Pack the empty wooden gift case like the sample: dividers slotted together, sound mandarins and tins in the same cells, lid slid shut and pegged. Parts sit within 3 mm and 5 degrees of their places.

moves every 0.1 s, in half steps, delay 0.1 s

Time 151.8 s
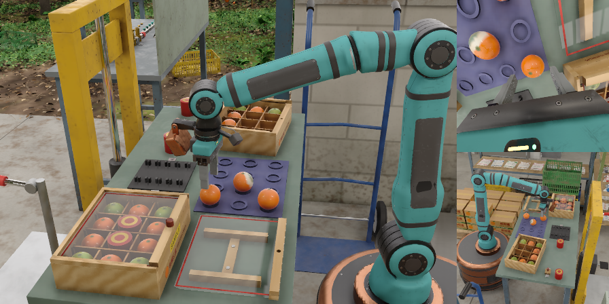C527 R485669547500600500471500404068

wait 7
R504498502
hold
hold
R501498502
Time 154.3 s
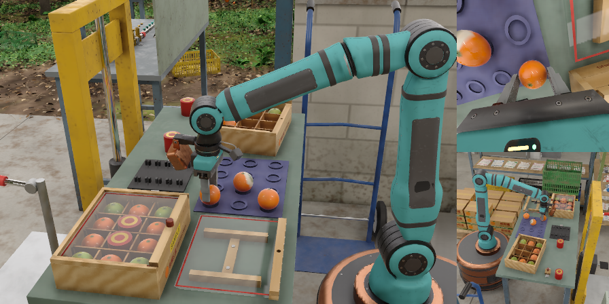C527 R485680547500600500472500404057

R503496500501502502496
hold
R503496500500500500500
hold
hold
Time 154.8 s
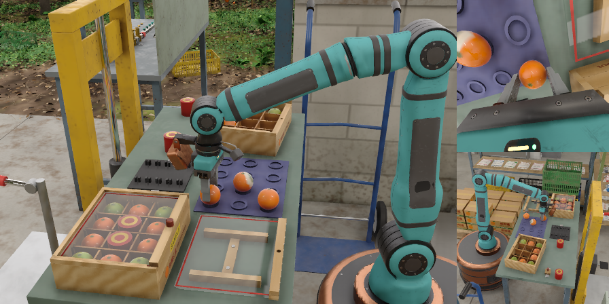C527 R485679547500600500472500404055

hold
R502470499
R501440502
R506406511
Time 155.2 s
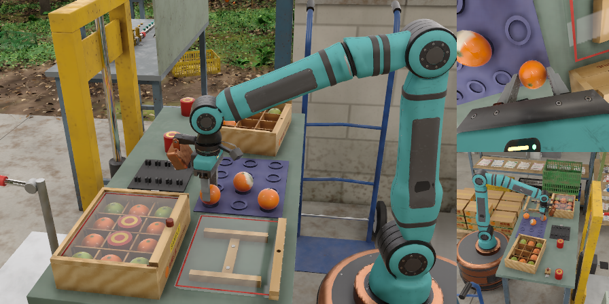C527 R485679547500600500472500404055

R514388525
R526388553
R540402583
R551432610
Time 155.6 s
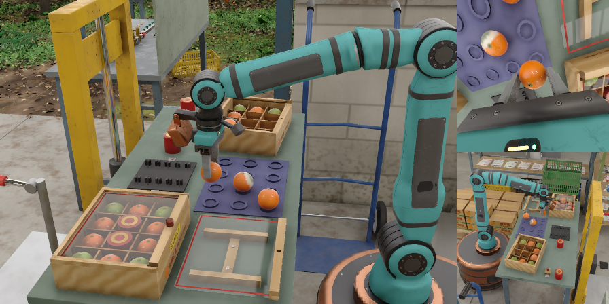C527 R487661551500600500472500404055

R558458626
R563482636
R567494640
R565498642
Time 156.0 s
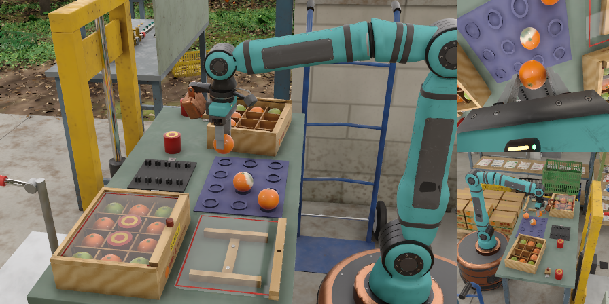C527 R496651572500600499472499404055

R565498642
R565500642
R566500643
R566500643
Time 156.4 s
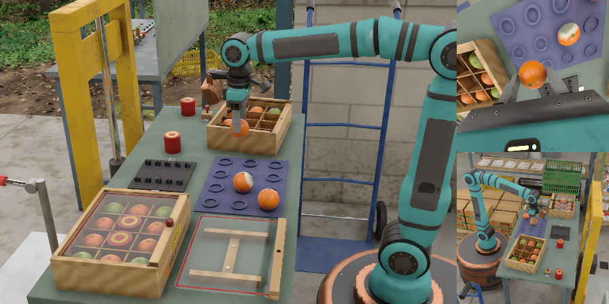C527 R508651597500600499472499404055

R565500642
R565502639
R564502637
R562510634
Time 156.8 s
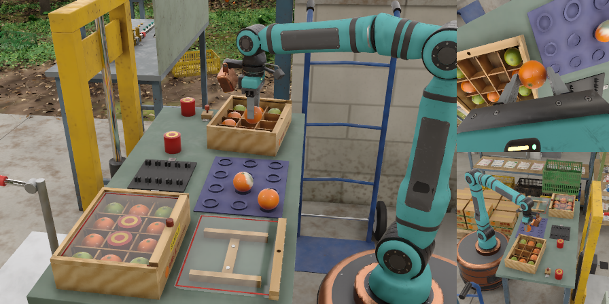C527 R518651619500600499472499404055

R556522623
R544548595
R530568563
R517580532
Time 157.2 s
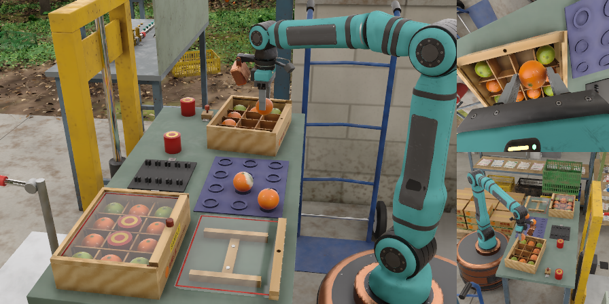C527 R528654642499600499472499404055

R508578511
R503562500
R502548499
R502528499
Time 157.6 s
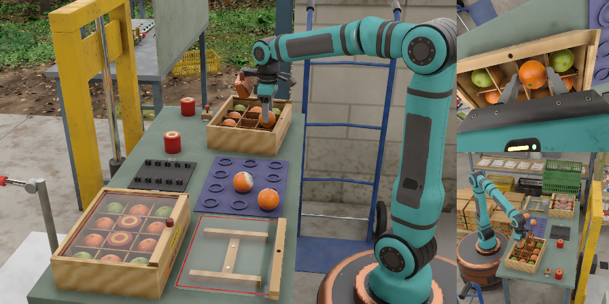C527 R531669648500600500472500404055

hold
hold
hold
hold
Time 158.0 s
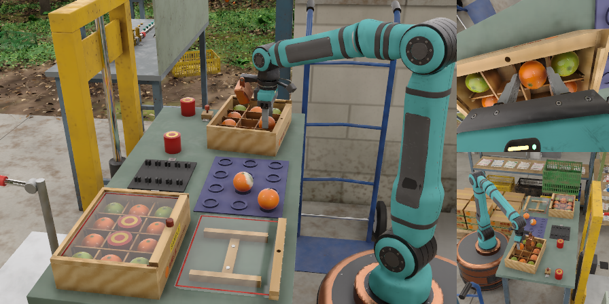C527 R531673648500600500472500404055

hold
R502496496
R501496494
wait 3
R502498499500500500510
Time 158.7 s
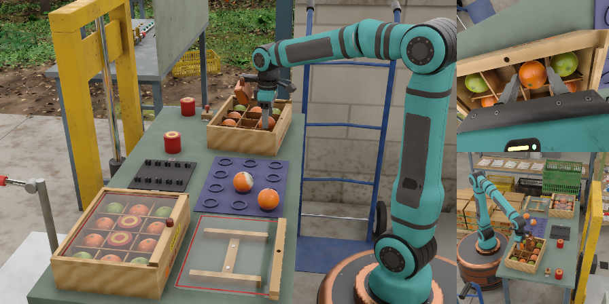C527 R531673648500600500472500404055

R502498499500500500504
R500494497
R499472498
R498446494
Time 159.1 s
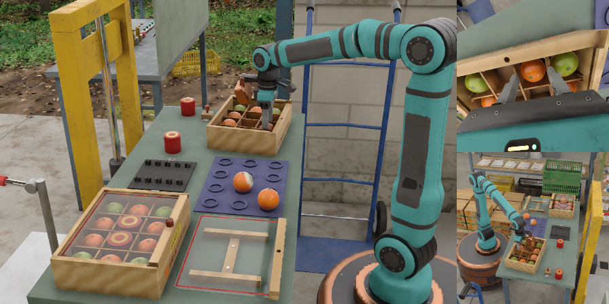C527 R531673648500600500472500404059

R497422477
R498414451501496502500
R496430412500494500500
R495454381500492500500
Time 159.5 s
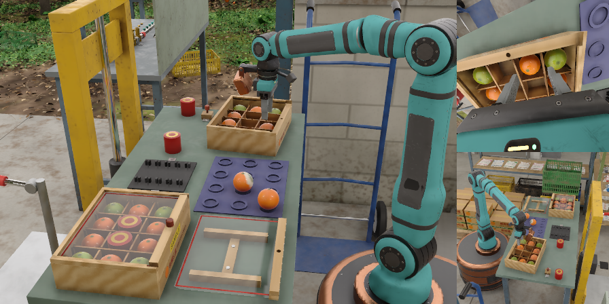C527 R530662645500600500472500404059

R493480359500490500500
R495490351500490500500
R495496348500490500500
R492498348498490501500
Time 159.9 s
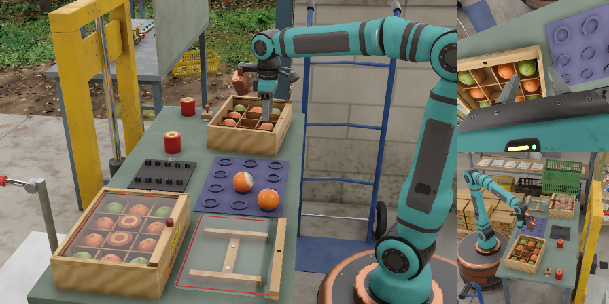C527 R529656622500600501478501402059

R492500348498490501500
R492500348498490501509
R495500348498488501500
R495498348498488501500
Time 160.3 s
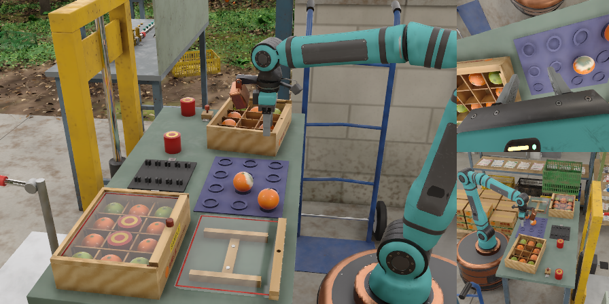C527 R528656595500600501484501401059

R495500348497490500500
R493500349497490500500
R491506353497490500500
R493514359498490501500
